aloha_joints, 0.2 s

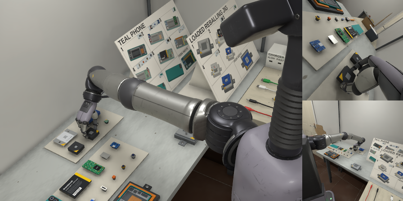R joints 91 55 -54 38 -91 90 53, 325 -613 30, 0 0 -100, 82 57 0, 22, tips 13 14 104, 12 62 105, 5 37 56, -8 34 50. Torso joints 790. Base. Camera 454 375 900, -27 -74 -61, -92 38 -6
[1.595, 0.959, -0.939, 0.664, -1.583, 1.574, 0.920, 0.28, 0.013, 0.014, 0.104, 0.012, 0.062, 0.105, 0.005, 0.037, 0.056, -0.008, 0.034, 0.050, 0.790, 0.000, 0.000, 0.000]

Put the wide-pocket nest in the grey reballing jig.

[1.722, 0.906, -1.047, 0.807, -1.593, 1.591, 0.884, 0.09, 0.014, 0.027, 0.102, 0.014, 0.050, 0.103, 0.005, 0.037, 0.055, -0.008, 0.034, 0.049, 0.790, 0.000, 0.000, 0.000]
